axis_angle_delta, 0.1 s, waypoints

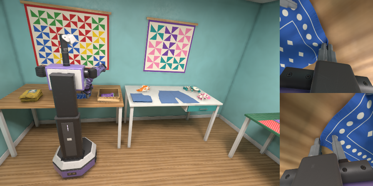R 493 -137 14, -4 5 -100, -68 73 6, 29. L 359 -129 16, 18 1 -98, -70 -70 -14, 2. Base. Camera -1443 -433 881, 89 -22 -39, -20 -98 9

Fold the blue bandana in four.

right position: -0.3 0.4 -0.4; rotation: 0.72 0.69 0.01 1.8; gripper: 1.9
left position: 0.1 0.0 -0.1; rotation: -0.04 0.99 -0.15 0.5; gripper: 0.0
base: 0.0 0.0 0.0
